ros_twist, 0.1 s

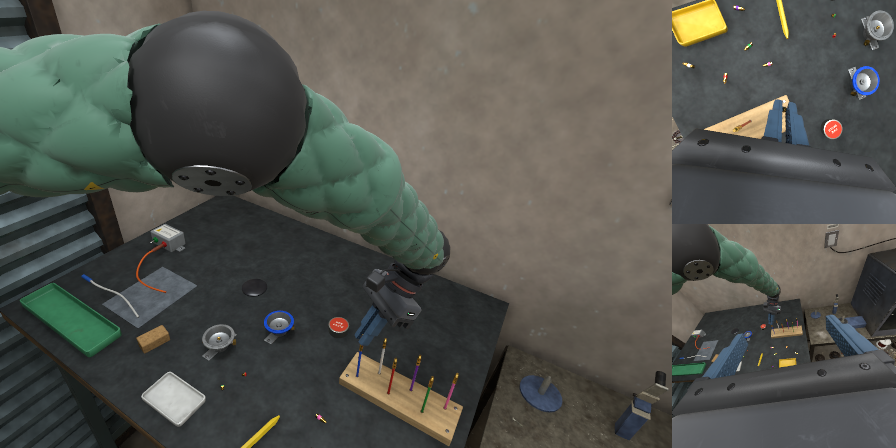R 636 -121 560, 53 78 -34, 83 -55 5, 110. L 790 340 144, -47 -17 -87, -31 95 -1, 7. Camera 648 -154 727, 12 83 -54, 99 -11 6

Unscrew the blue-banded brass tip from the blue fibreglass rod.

right_twist: {linear: {x: -0.003, y: 0.002, z: 0.001}, angular: {x: 0.00, y: 0.00, z: 0.00}}
right_gripper: {position: 0.110}
left_twist: {linear: {x: -0.010, y: 0.006, z: 0.002}, angular: {x: 0.01, y: -0.02, z: 2.18}}
left_gripper: {position: 0.000}
